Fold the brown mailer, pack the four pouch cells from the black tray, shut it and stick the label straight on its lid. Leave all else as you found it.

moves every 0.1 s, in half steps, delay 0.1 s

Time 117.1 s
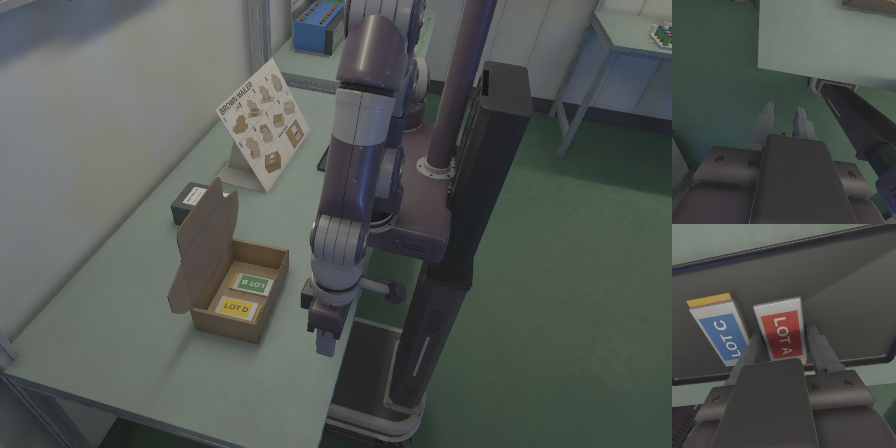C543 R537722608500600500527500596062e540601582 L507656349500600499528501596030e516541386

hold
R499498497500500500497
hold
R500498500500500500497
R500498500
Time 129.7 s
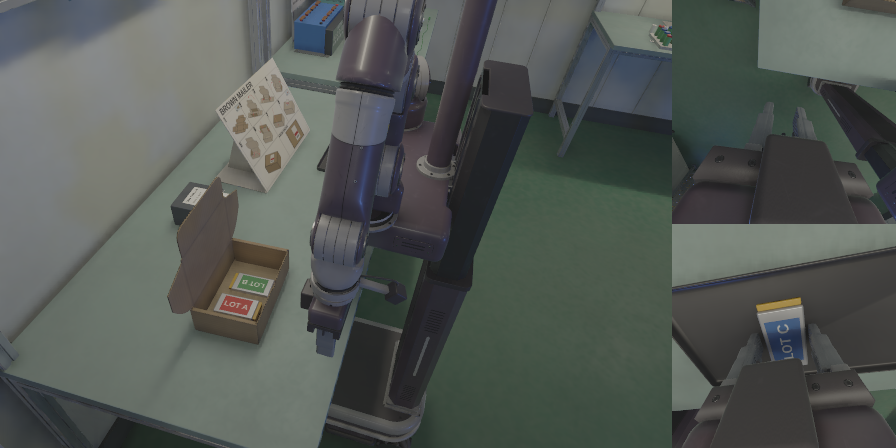C543 R527722591499600500526500597066e531597578 L507656349500600499528501596030e516541387

hold
hold
hold
R499498497500500500497
hold
R500498500500500500497
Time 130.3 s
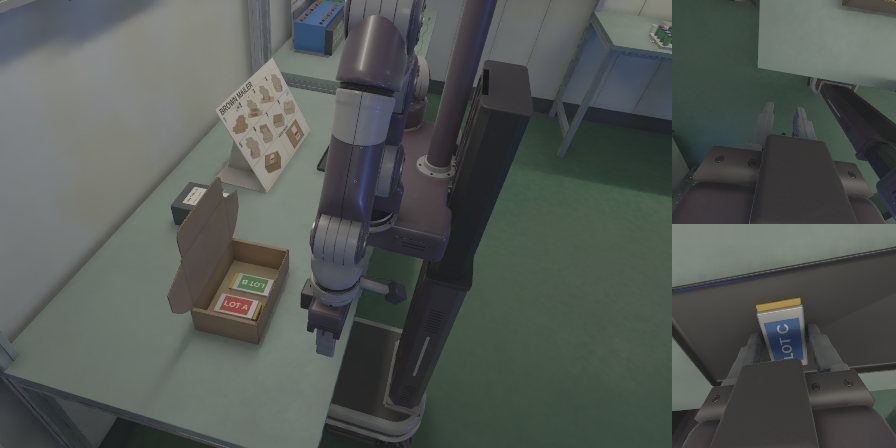C543 R527722591499600500526500597063e531597578 L507656349500600499528501596030e516541387

hold
R500500500500500500497
hold
R499498497500500500497
hold
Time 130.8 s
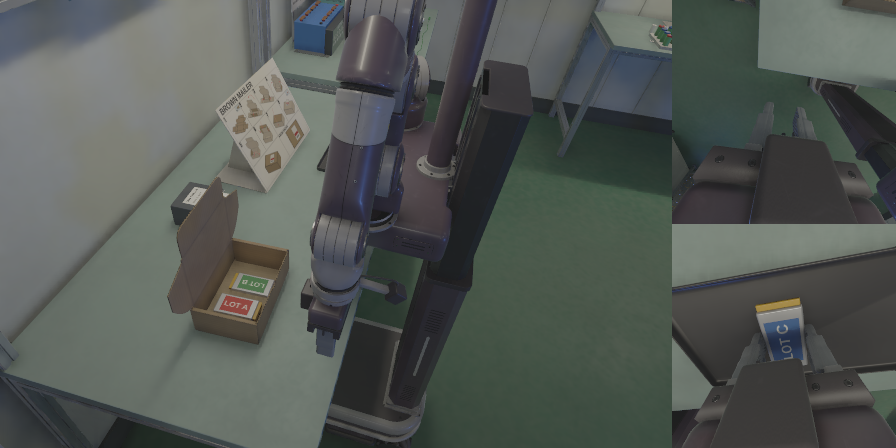C543 R527722591499600500526501597057e531597578 L507656349500600499528501596030e516541387

R500498500500500500497
hold
R499474495
R496432488
R483422462
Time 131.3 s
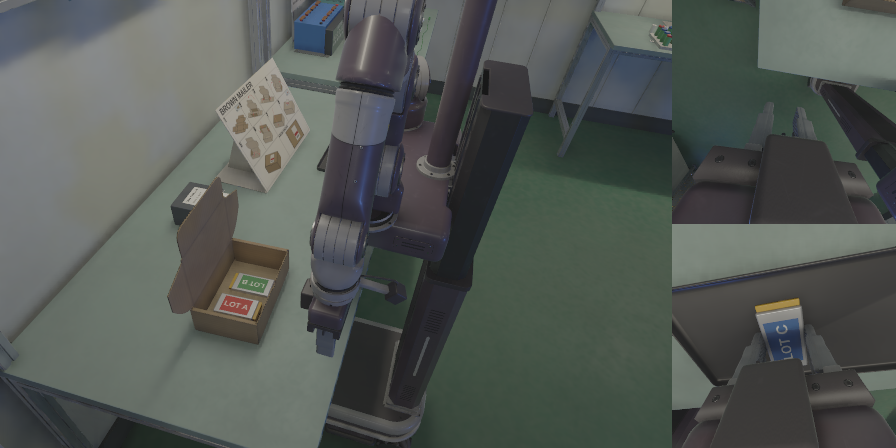C543 R527721591499600499526501597056e530595578 L507656349500600499528501596030e516541387

R466450421501500498500
R454478390
R450486383500498500500
R448488382
R448488382
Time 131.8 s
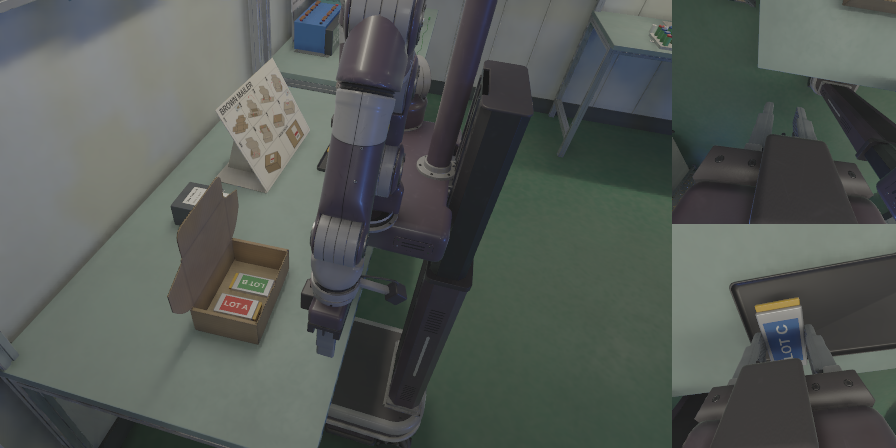C543 R520709573500600501526499596056e519582569 L507656349500600499528501596030e516541387

R450488383497498501500
R450488383
R452490382
R451488381
R451488384
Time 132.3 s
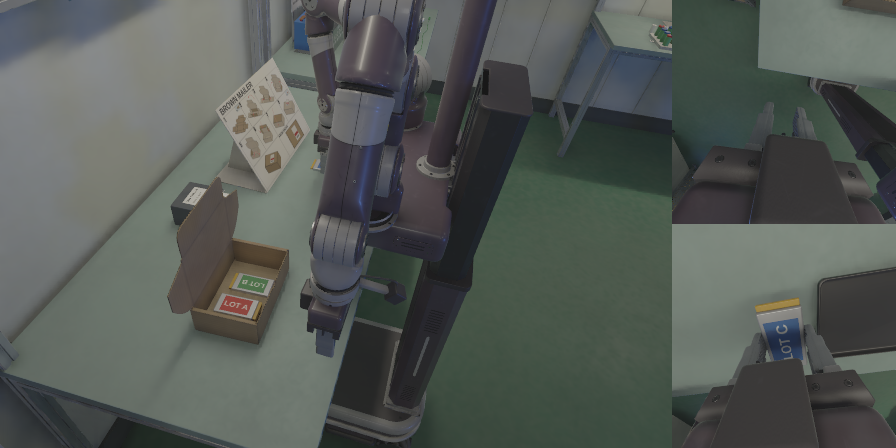C543 R506707543500600501525499597056e494581548 L507656349500600499528501596030e516541387

R451490384497498501500
R451490384
R450488383
R449488384
R449490384496498502500
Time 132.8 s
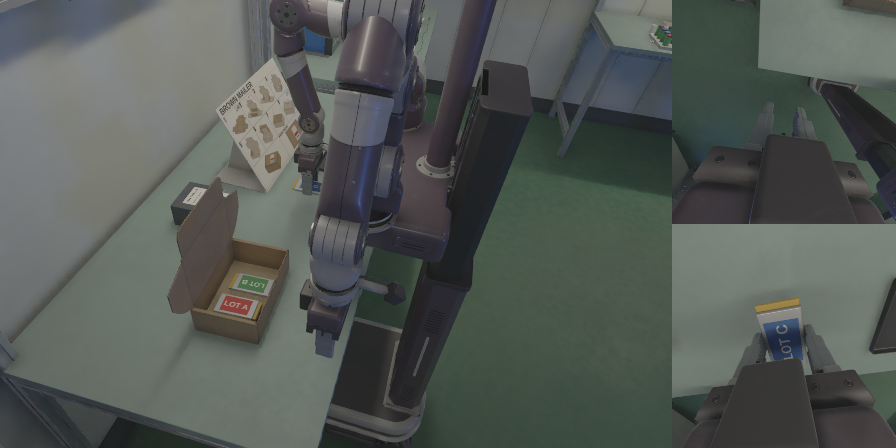C543 R492704509501600501525499597056e480578509 L506656349500600499528501596030e516541387

R451490384
R453488385497498501500
R457482382
R466474383
R470472384499498502500
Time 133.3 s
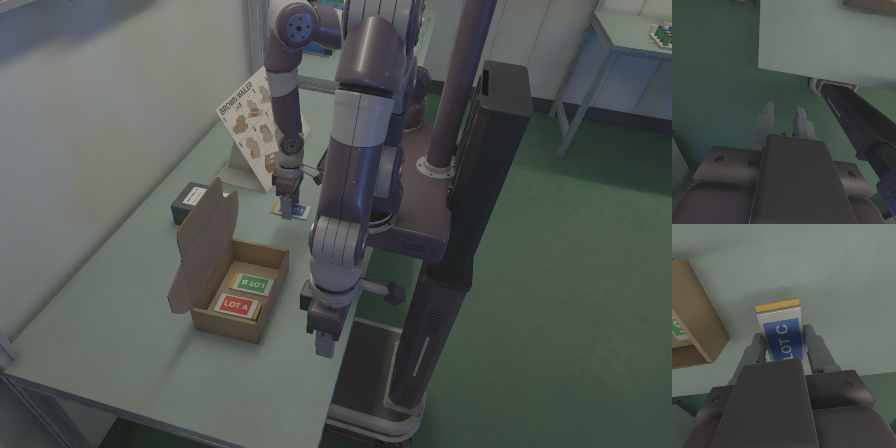C543 R479701478500600500524500597056e484574479 L507656349500600499528501596030e516541387

R471476382
R463480379
R452488382
R438498387498498499500
R426510399
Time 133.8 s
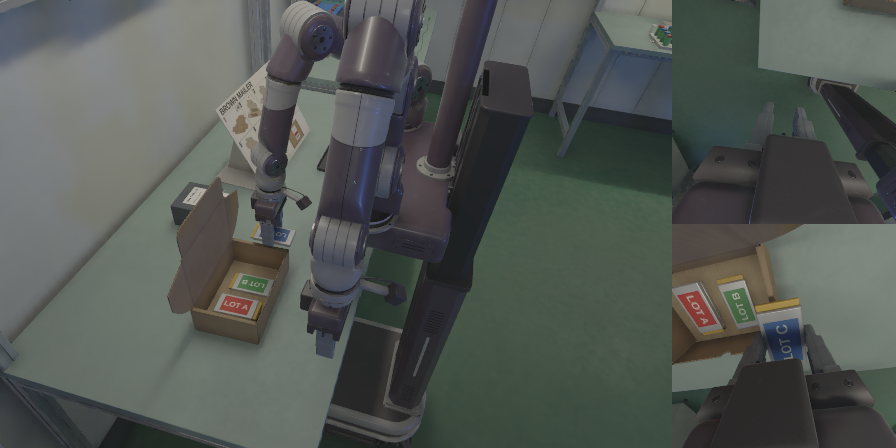C543 R471695450499600501523499597056e492574462 L507656349500600499528501596030e516541387

R437512427
R468506464
hold
hold
hold
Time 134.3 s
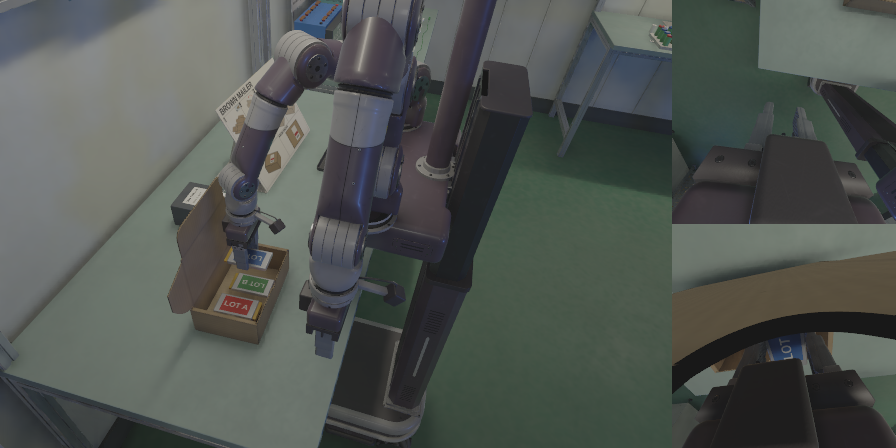C543 R458697431500600501522499598056e490584456 L506656349500600499528501596030e516541387

R499500502497500501500
hold
R502506501
R503518499
R503542499
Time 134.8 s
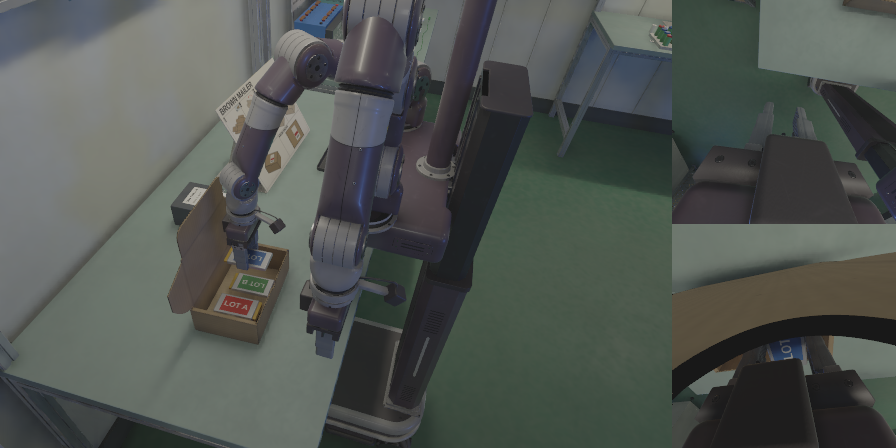C543 R458697431500600500522500598056e490584456 L507656349500600499528501596030e516541387

R502564501
R501576503
R501576503
R501558503
R503536502499500502512
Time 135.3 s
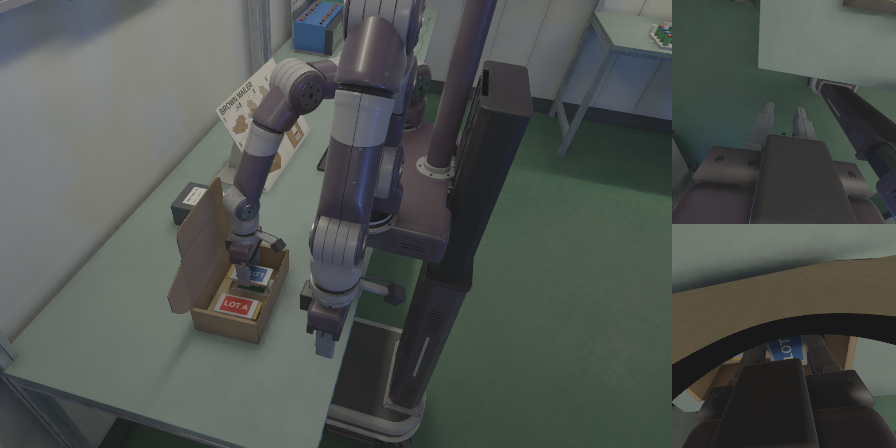C543 R458712431500600500522500598056e487598454 L507656349500600499528501596030e516541387

R502514501
R502504501
R502500501500500500500
hold
R499498502
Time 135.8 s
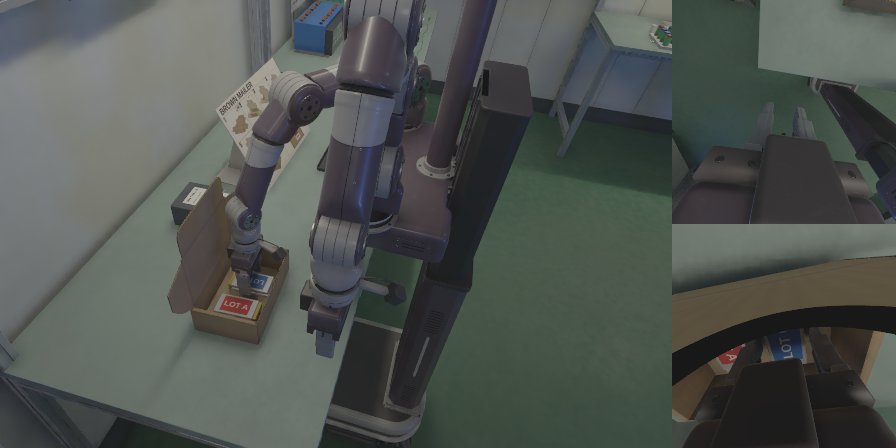C543 R458719431500600500522500598068e487603454 L507656349500600499528501596030e516541387

hold
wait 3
R502498501
R503498502
hold
hold
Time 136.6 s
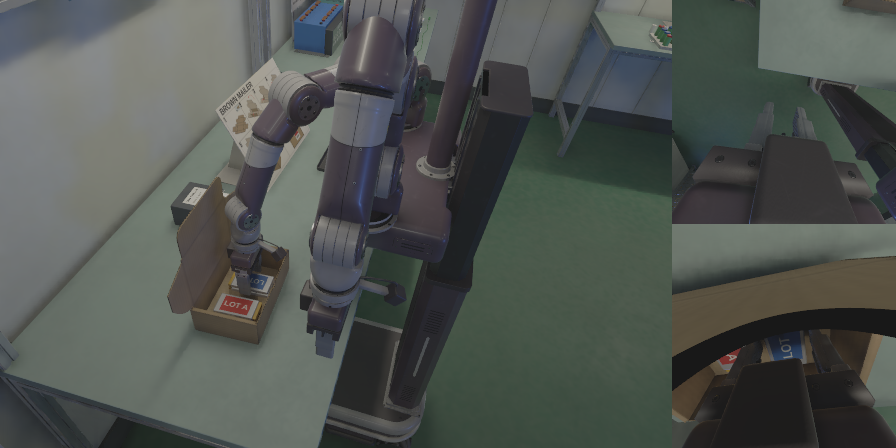C543 R459719431500600500522500598068e487603454 L507656349500600499528501596030e516541387

hold
R501442503
R502388504500500500497
R515378521500496500500
R536402545501494498500
R556428574501490498497
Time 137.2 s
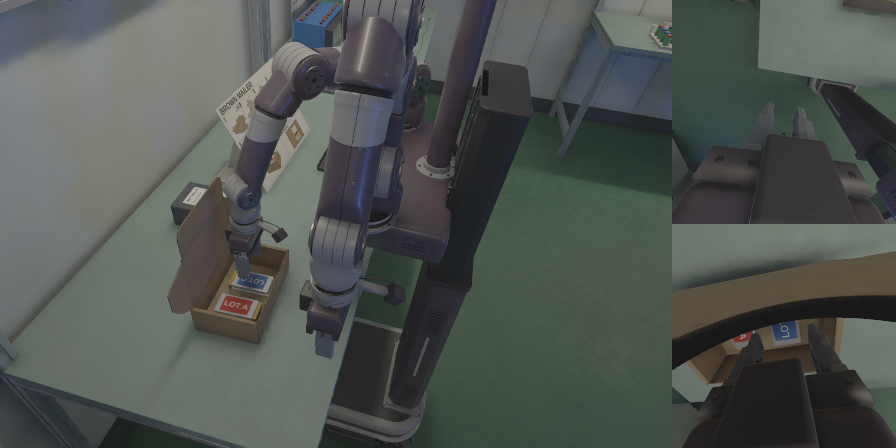C543 R459705432499600499522501598065e489586456 L506656349500600499528501596030e516541387

R566452587503488499500
R548476564503492499497
R523490528
R506498506502500497497
hold
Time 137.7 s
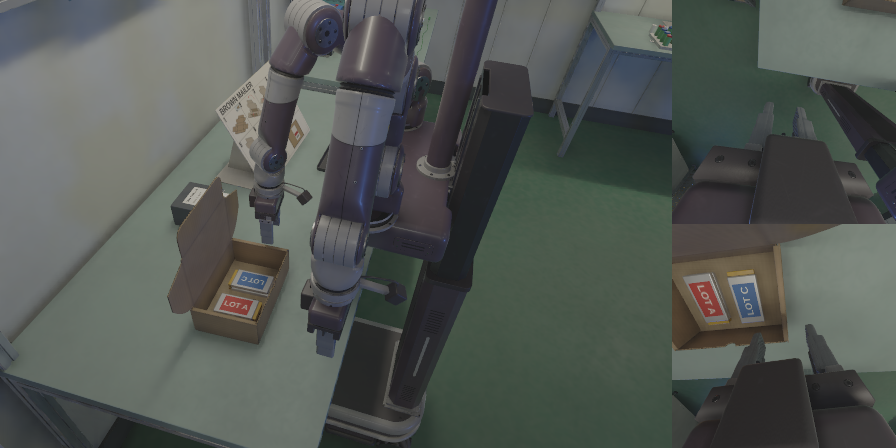C543 R471691448499600499514501599059e494570464 L507656349500600499528501596030e516541387

R501500503501500498497
R501500503500500500500
R501498503500500500497
R502498501
R502498501500500500497
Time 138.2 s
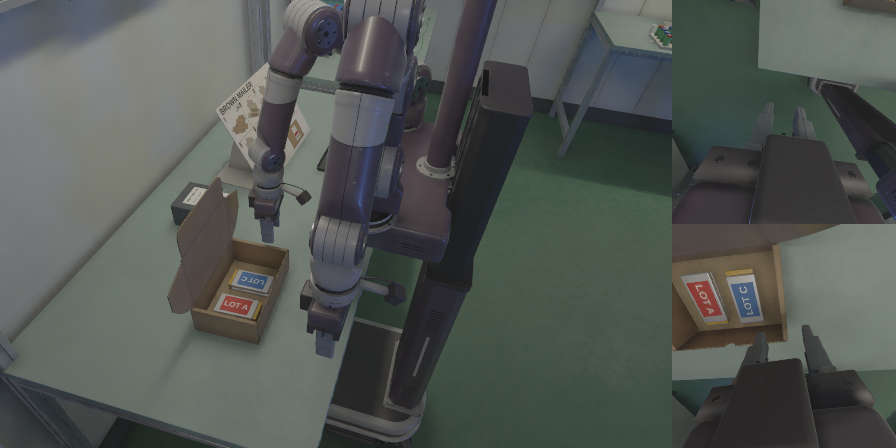C543 R471691448500600500514500599050e494571464 L507656349500600499528501596030e516541387

hold
R501500503499500502497
hold
R502498501500500500497
hold
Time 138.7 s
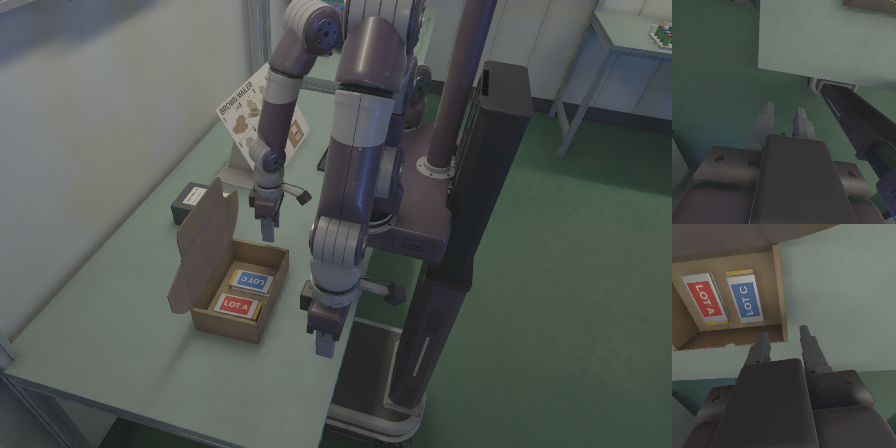C543 R471691448499600500514500599044e494570464 L507656349500600499528501596030e516541387

R502498501500500500497
hold
R501500503500500500497
hold
R501498503500500500497
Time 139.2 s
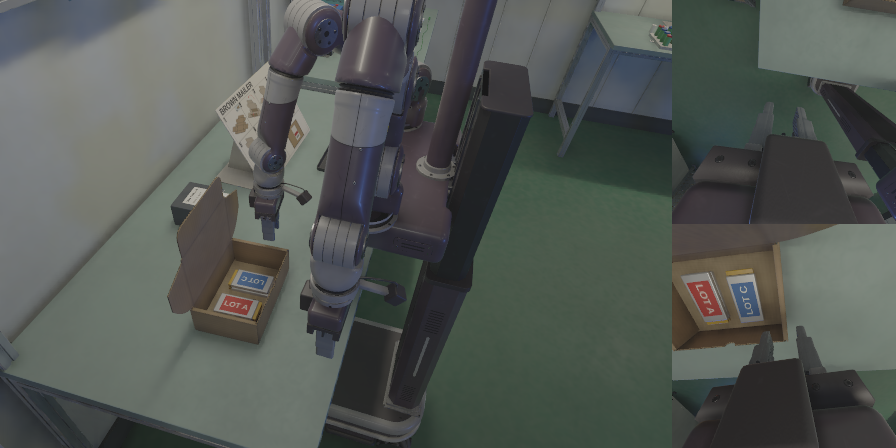C543 R471691447500600500514500599035e494570464 L507656349500600499528501596030e516541387

R502498501 B497505501
B490514504
B481526507
B474537509
B468545511
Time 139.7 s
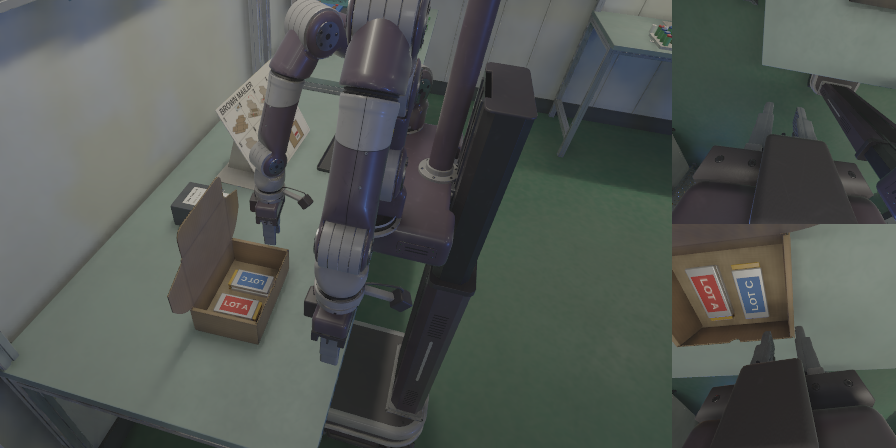C543 R473692442500600500513500599032e496570457 L509655343500600498527502596030e519541380

R501498494 B465549513
B464549513
B466547512
B471541510
B477532508
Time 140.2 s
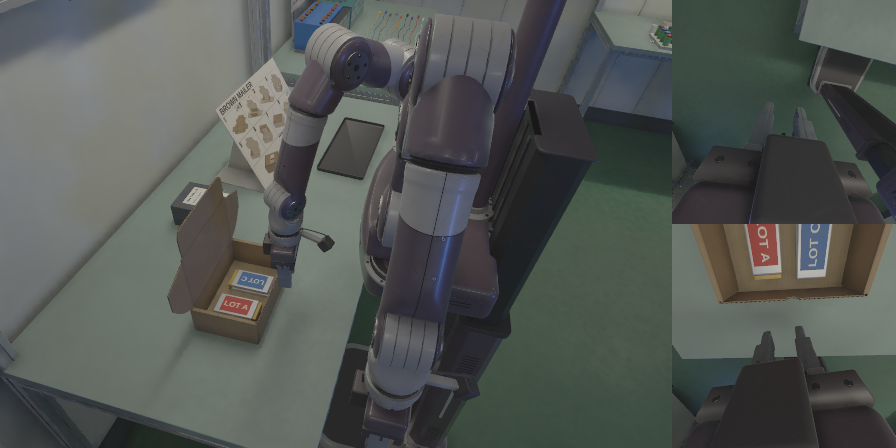C543 R485691408500600501509499600032e507570426 L526656311500600499523501597030e533541350

B485521506
B493510503
hold
hold
hold
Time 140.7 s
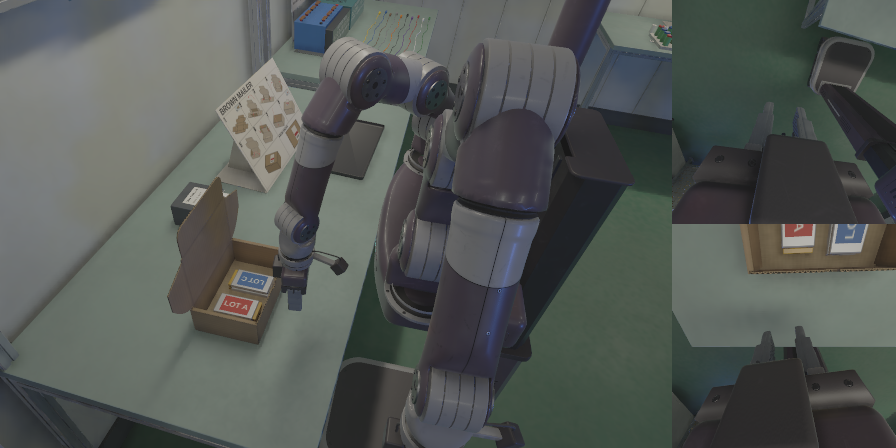C543 R490691396499600500507500600032e511570414 L532656300499600499521501598030e539541340

hold
hold
hold
hold
hold
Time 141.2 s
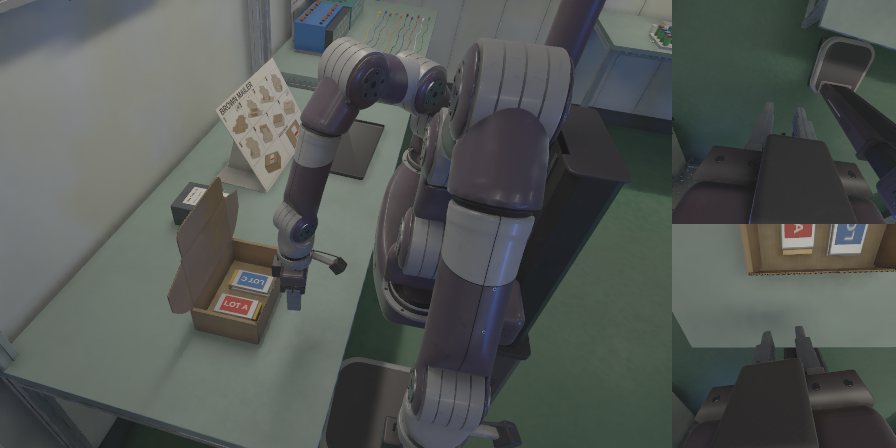C543 R489691396500600500507500600032e511570414 L532656300500600499521501598030e539541339

R494484552500484500500 L463506538500514500500
R489470603499468502500 L423514573502530501500
R486464630497460501500 L406516593502536501500
R485462632498460499500 L405516594502536501500
R485462632500460500500 L405518594502538501500
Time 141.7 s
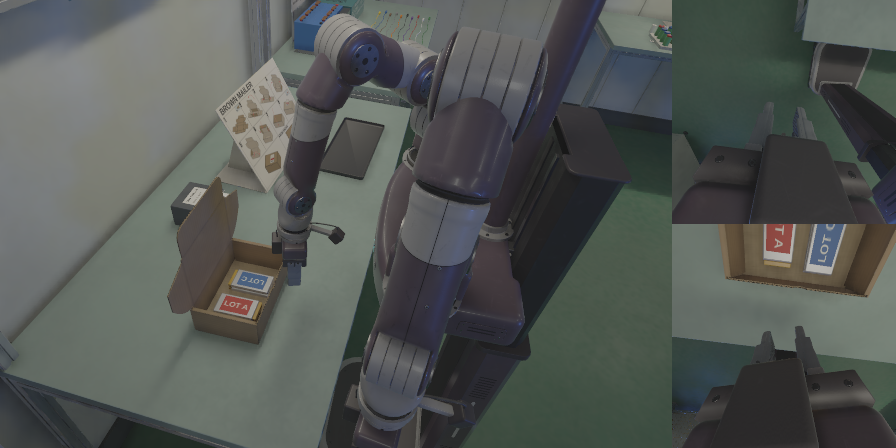C543 R487686413499600499489501599032e509564426 L520658311500600499536500593030e534541343

R486464627500460500500 L407518591503538502500
R489464626502462501500 L407518591505536503500
R488462628502460501500 L408518594505536503500
R488464628499460502500 L408516594504536505500
R482464625499460502500 L410516595504536505500
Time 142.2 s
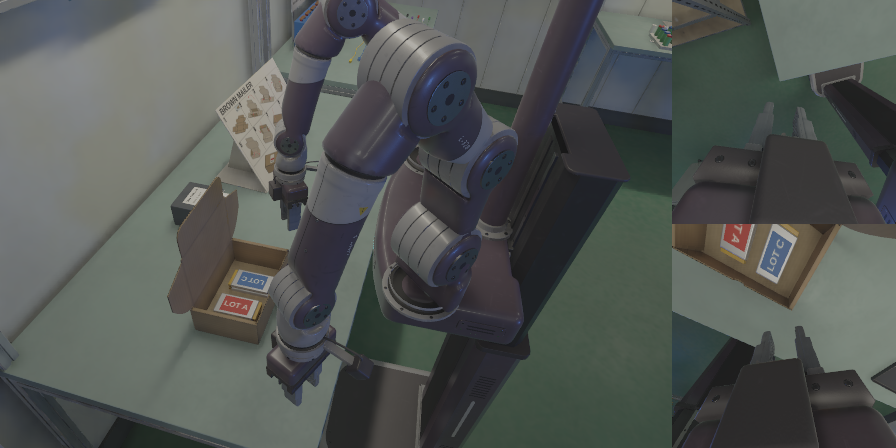C543 R483677446499600497454502589032e509555451 L495664334502600500565499576030e520543350

R465468603502456501500 L410518595505536503500
R442472572502450501507 L409518592505536503500
R408480533501442503500 L407518591505538503500
R384484502500436504511 L408516589505538503503
R373486486499432506500 L405510587506544501500
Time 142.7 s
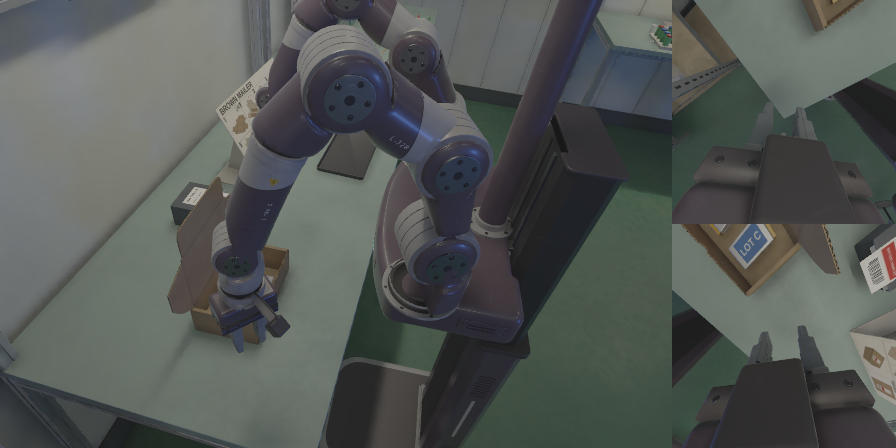C543 R470669468499600495421503561039e509555465 L471668357501600501586499551030e503550360

R379486483497436505500 L405502583506550501506
R425490489498460503500 L401494578505558503500
L398488576507562504506
R498498499500498504500 L398484576507564504500
R503498499 L406484569507562504500
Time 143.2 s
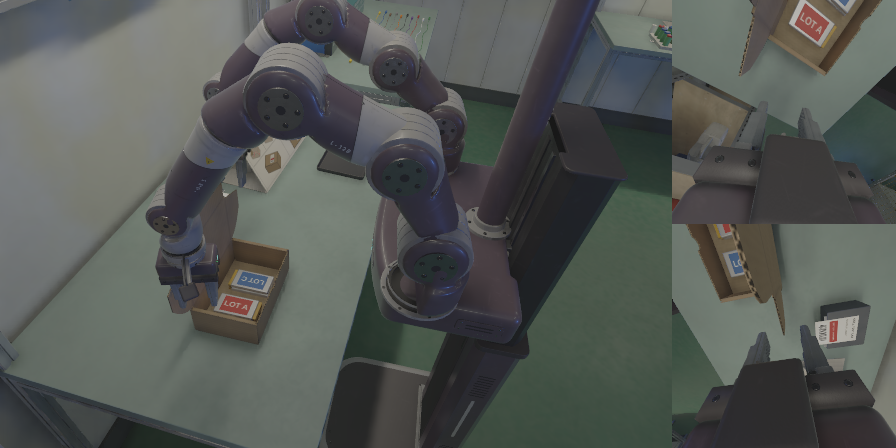C543 R446667466500600493403502523045e499565464 L447669376502600504599497512045e489559371

L440490545504540505500
L476496516502516504500
hold
L503498499
hold
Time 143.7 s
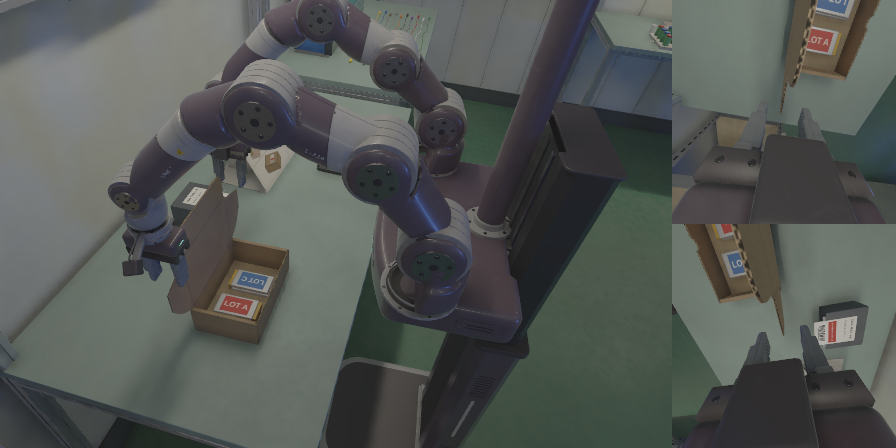C543 R446667466499600493403500523045e499564464 L431667387502600506597499477045e483565375

hold
R502508497500500500495 L497510493500498500495
R502522492500500500485 L494524487500498500485
R501552494 L497552489
R502572497 L500570496
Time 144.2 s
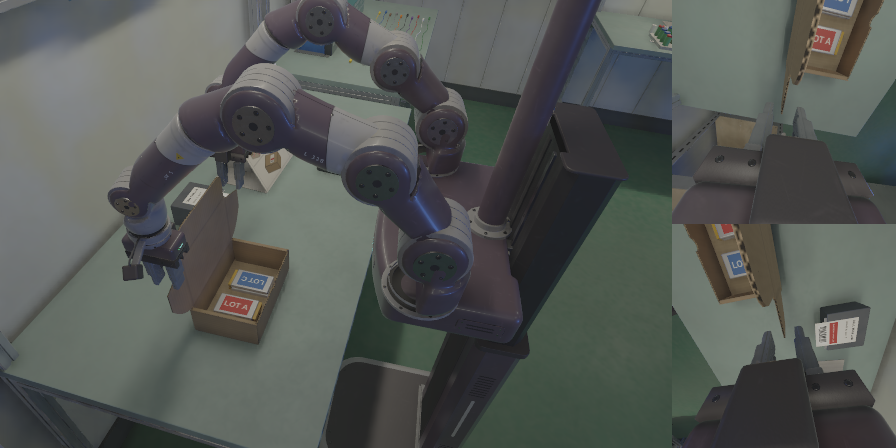C543 R446669465499600493403500523030e498566463 L430669386502600507598499478030e481567374

R503554499 L502552501
L502520501
hold
R504496500500500500470 L505496499500500500470
hold
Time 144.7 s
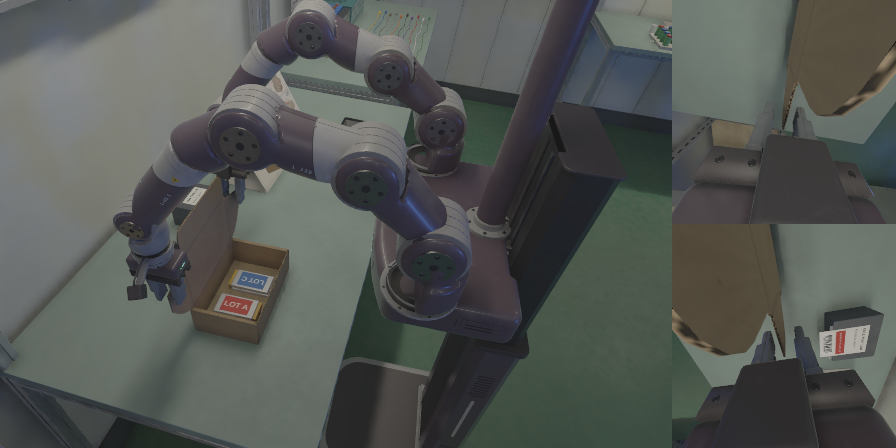C543 R446679464499600493403501523030e495572464 L430680386502600507598499478030e478574374

hold
hold
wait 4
R503500499
hold
hold
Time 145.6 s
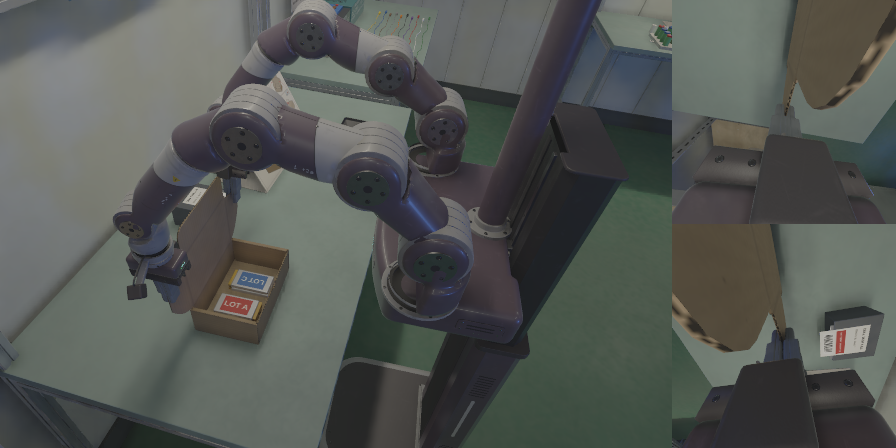C543 R446679464499600493403501523006e494572464 L430679385502600507598499478002e478574374

R516500493500530500500 L517502499499470502500
R531498488502562501500 L533502499499436502500
R540498477502584501500 L545502504500414500500
R538498469500594500500 L548500510501406498500
R533498461498600499500 L544500520501400498500
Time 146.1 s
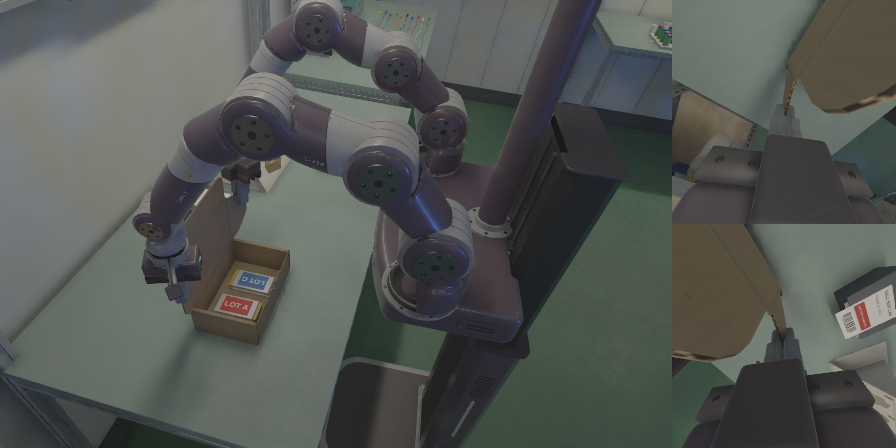C543 R452679462495600495423500564006e497568462 L436679385498600507597501525002e481570374

R527498456500600500500 L542500528501400498500
R518498450500600500500 L538500535501400498500
R510498450500598500500 L534500540501404498500
R502498454499592502500 L525500543503410499500
R497498458499582502500 L517500541503420499500
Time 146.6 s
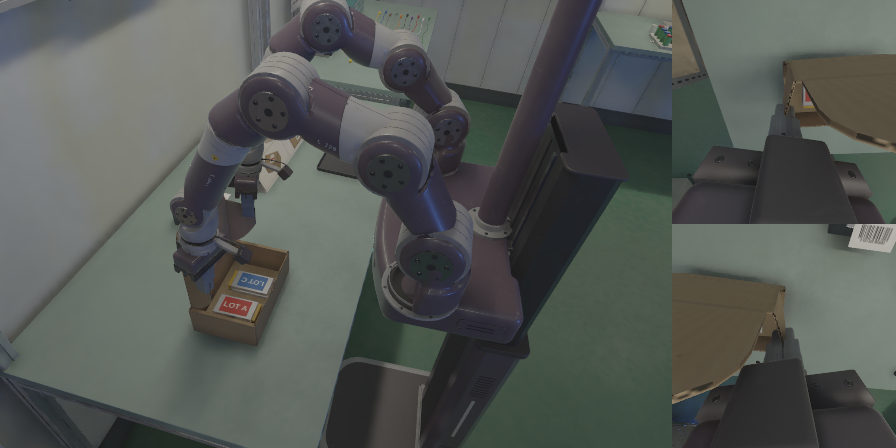C543 R457679451494600501503499600006e500565454 L445679393493600502540501592002e487565380

R494498468499562502500 L511500532501440498500
R495498481499536502500 L506500520501466498500
R502498504497486501500 L502500497500516500500
R509498527498440499500 L498500476500560500500
R508498540500414500500 L491500464498586499500
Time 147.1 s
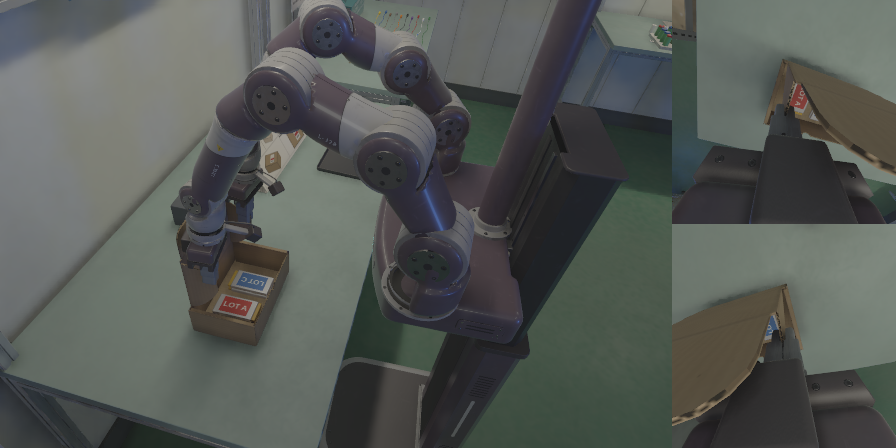C543 R456679447493600501528501596006e500565449 L446679396493600501517500599002e488565384

R501498545502408501500 L483500462498592499500
R495498544502410501500 L479500466497588501500
R492498537500420500516 L477500472497578501520
R494498522500450500500 L487500483497548501500
L497502493499518502500
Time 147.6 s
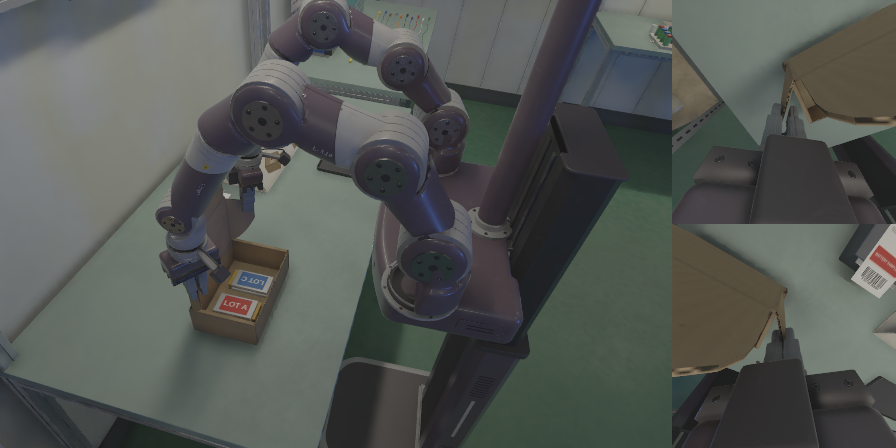C543 R455679457494600496454501589020e499565458 L441679388496600506580499560022e485566377

hold
R504490500502500501509 L503490499500500500509
R502448501502498501500 L503452499500502500500
R502402501504490505507 L503420499499510502506
R507376504508472514500 L504434500498536503500
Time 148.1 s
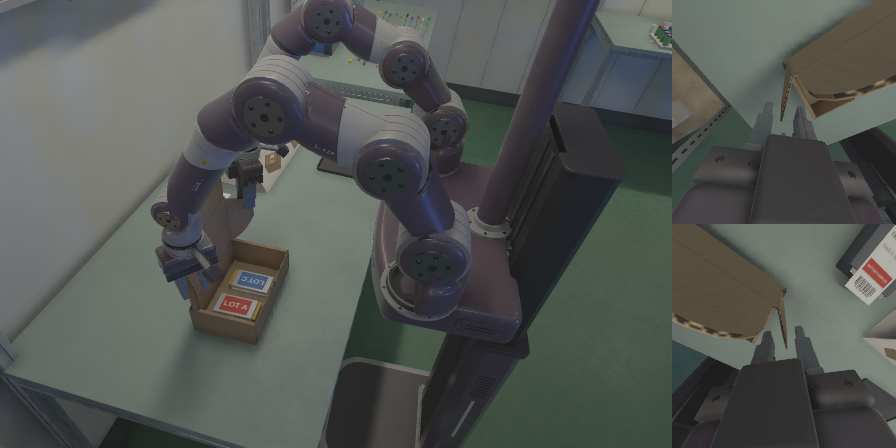C543 R455672458493600497450500587038e501563458 L441674388496600506583500556037e486564376

R508378502514454523500 L506470501495566504507
R493398481522438525500 L501490503494582506500
R473426456528430524500 L496494502496582507506
R460448431531424521500 L492494502496582507500
R456462415531426519512 L488492504495582509507
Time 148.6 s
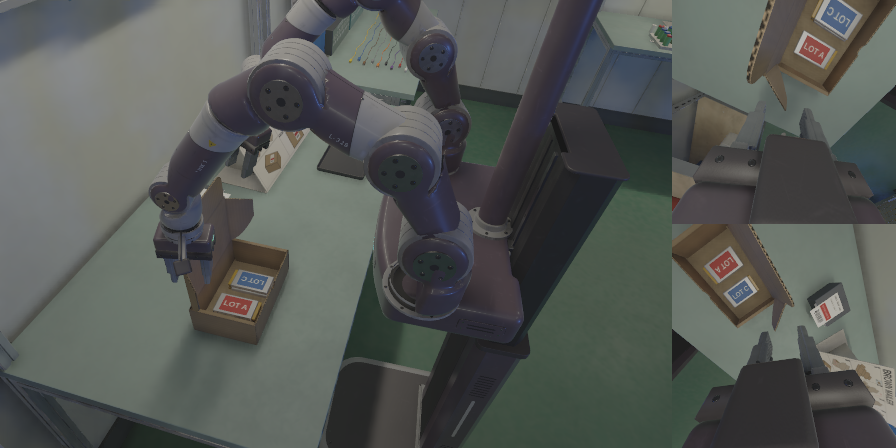C543 R452647452472596505417473550038e519546454 L441667388495600506600506497050e490559375

R452482403520452512500 L486492508495582509500
R453500401509482505500 L486492512496584507506
R471506433 L482492515496584507500
L478490517498582508507
L481490524496582507500
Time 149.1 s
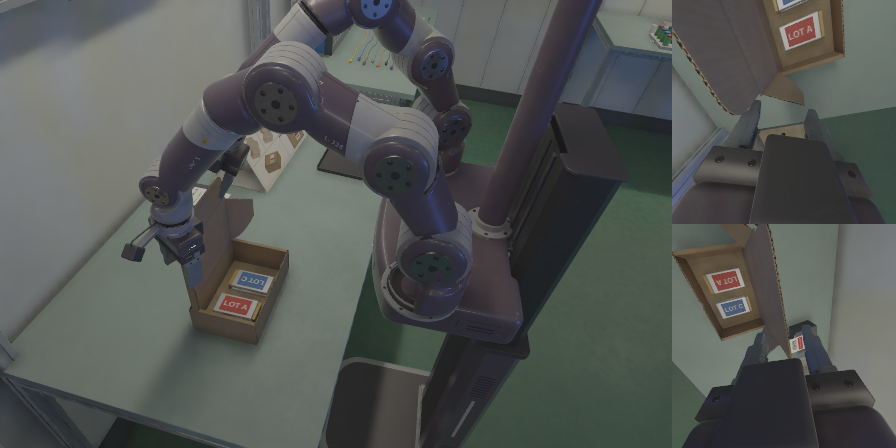C543 R442644431464593509409463520050e516549442 L436665391493600507569510429070e489560376

L482488526496578507500
L490492517497548505500
R502500501 L496498507501518503500
hold
L503498499
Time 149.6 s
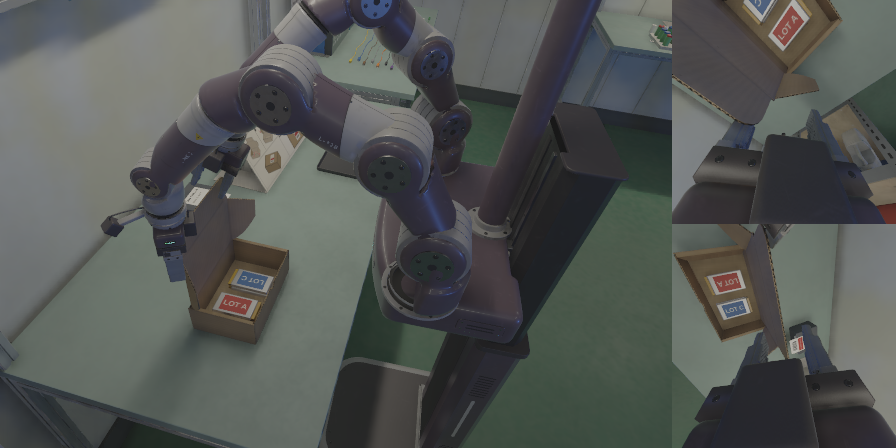C543 R442644432464593508410463521050e516549442 L432664395493599509531510405070e487562378

hold
hold
R503498502
R503498502 L504498500
hold
hold
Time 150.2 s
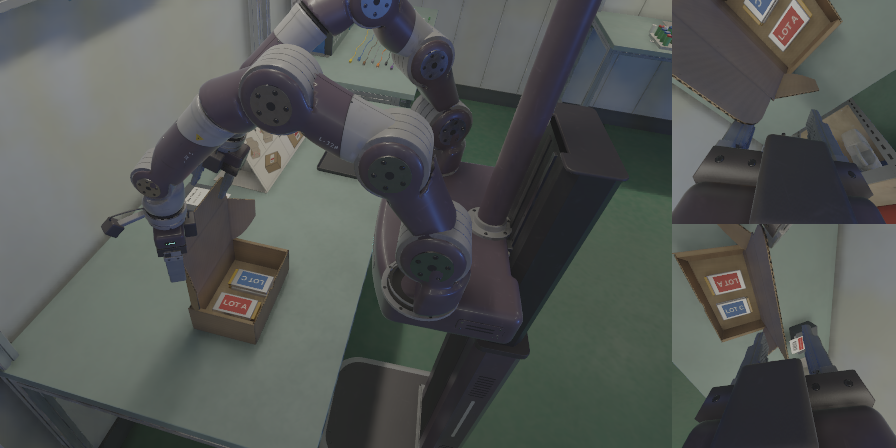C543 R442644432464593508410463521050e516549442 L433664394493599509531511406070e488561378

hold
R497530505499502497500
R489560510499504495500
R484576511497504493500 L500498500
R487570511499504495466
R505544503
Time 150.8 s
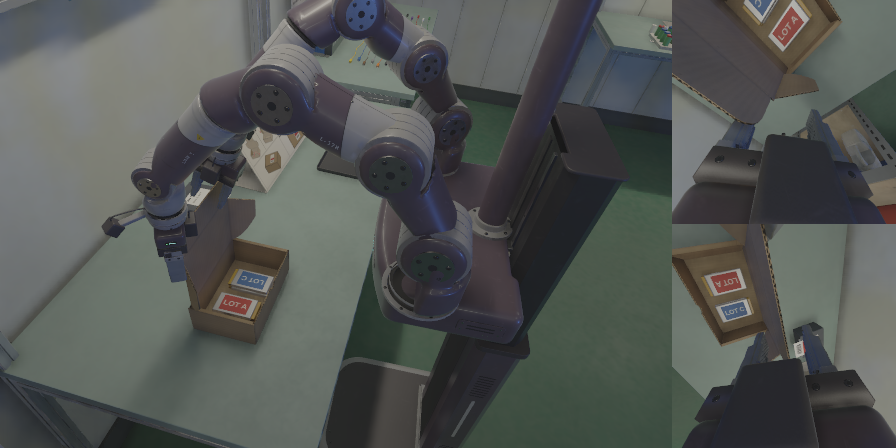C543 R440653433467594508409466523050e509555442 L433664394493599509531511406070e488561378

R524516496
R524500496499500502500
hold
hold
R500500500500500500484
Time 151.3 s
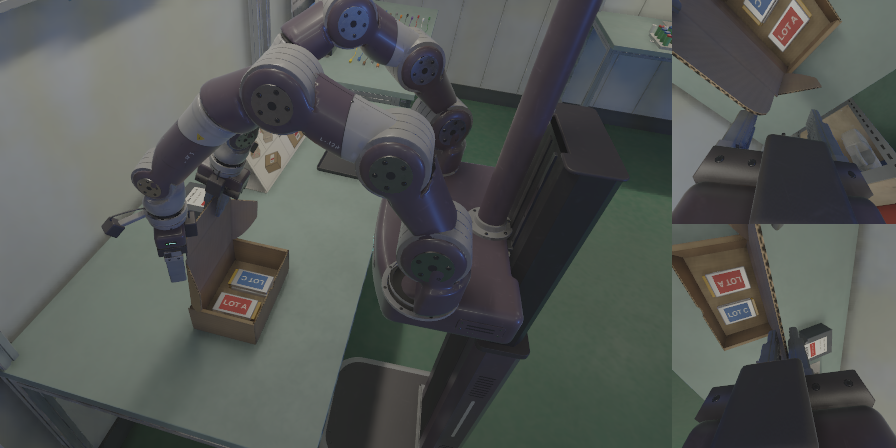C543 R442661433468595508409467524016e508558441 L433664394493599509531511406070e488561378

hold
hold
hold
hold
hold
